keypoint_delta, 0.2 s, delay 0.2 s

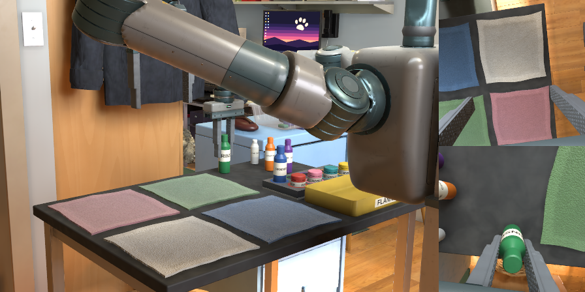R 17 448 1884, 0 100 0, -79 0 -62, 36. L -126 200 1345, 0 100 0, -77 0 -64, 128. Base. Camera 1274, 0 22 98, 100 -1 0

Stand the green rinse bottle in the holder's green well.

R500486500497500497505500502 L500500500501500500501500500 B500500500
